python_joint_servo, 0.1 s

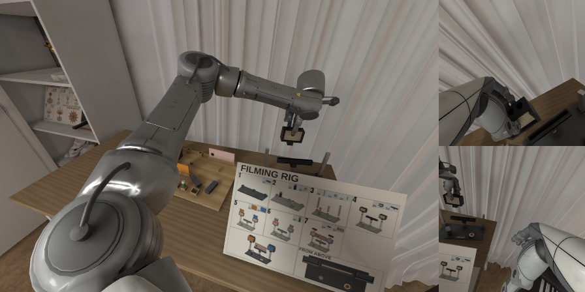R joints 69 57 -33 93 -101 83 -141, 649 -147 320, -10 28 -96, 98 21 -4, 104, tips 9 -10 133, 25 112 135, 7 113 135, -11 113 131. L joints 101 60 -100 92 71 -74 94, 782 310 254, 0 1 -100, -81 -59 0, 28, tips 15 -28 134, 26 -72 135, 6 -72 135, -12 -47 60. Torso joints 668. Base. Head 46 33. Camera 124 70 587, 58 61 -55, 72 -69 0
right.servo_j([1.210, 1.001, -0.581, 1.631, -1.756, 1.442, -2.453])
right.gripper.move(0.104)
right.move_thumb(0.009, -0.010, 0.133)
right.move_index(0.025, 0.112, 0.135)
right.move_middle(0.007, 0.113, 0.135)
right.move_ring(-0.011, 0.113, 0.131)
left.servo_j([1.763, 1.044, -1.737, 1.609, 1.233, -1.294, 1.636])
left.gripper.move(0.028)
left.move_thumb(0.015, -0.028, 0.134)
left.move_index(0.026, -0.072, 0.135)
left.move_middle(0.006, -0.072, 0.135)
left.move_ring(-0.012, -0.047, 0.060)
torso.move(0.668)
base.move(0.000, 0.000, 0.000)
head.move(0.809, 0.572)

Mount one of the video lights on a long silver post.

right.servo_j([1.211, 1.001, -0.579, 1.631, -1.754, 1.443, -2.453])
left.servo_j([1.778, 0.896, -1.734, 1.450, 1.266, -1.310, 1.639])
left.gripper.move(0.013)
left.move_thumb(0.014, -0.049, 0.128)
left.move_index(0.025, -0.062, 0.132)
left.move_middle(0.006, -0.061, 0.131)
torso.move(0.667)
